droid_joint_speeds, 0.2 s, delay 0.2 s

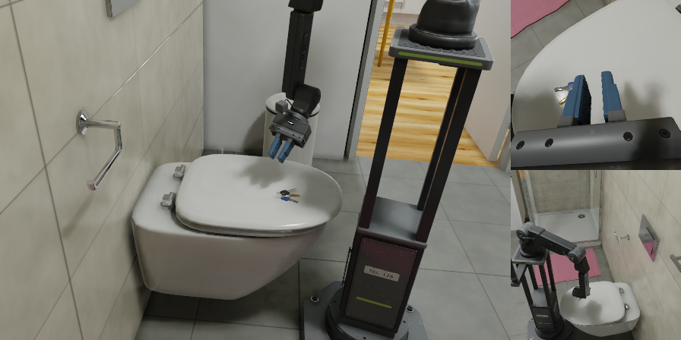R joints 23 91 87 83 47 -8, 322 4 110, 21 70 -68, 98 -17 13, 17. Camera 69 1002 668, 26 -82 -51, -94 -33 5

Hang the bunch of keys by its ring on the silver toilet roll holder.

[0.35, 0.48, -0.16, 0.43, 0.18, -0.09, 0.82]
